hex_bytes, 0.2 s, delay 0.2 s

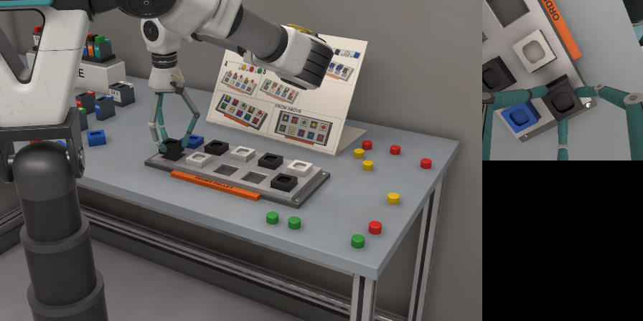R -186 620 1330, 0 100 0, -100 0 2, 46, tips 0 -31 199, 23 14 198, -27 16 199. Base. Camera 675, -1 45 89, 100 2 0

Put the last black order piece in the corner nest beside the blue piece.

7FD8038127F97E781DD17800800800800800800800800800800800800
